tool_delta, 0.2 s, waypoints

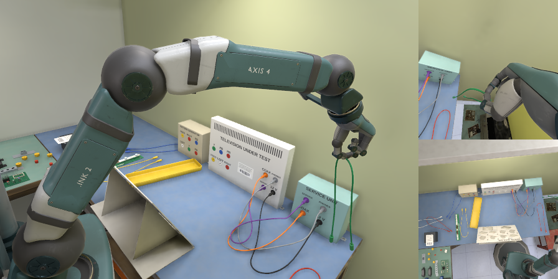R 341 302 553, -1 100 3, 97 0 23, 0, tips 18 38 107, 19 51 108, 7 45 62. Base. Camera 720, 2 43 90, 100 -5 0

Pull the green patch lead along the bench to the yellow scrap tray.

R500500500500500500500t501509495i502491495m500499501 B500500500
